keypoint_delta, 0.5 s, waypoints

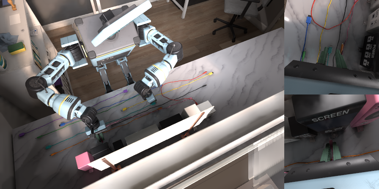R -253 1013 266, 17 91 -38, -91 0 -42, 10. L 77 985 535, 39 90 17, 41 0 -91, 25. Base. Camera 1069, 0 87 50, 100 0 0

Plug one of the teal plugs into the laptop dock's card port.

R501501498490501496508501504 L500500500499500500500500500 B500500500
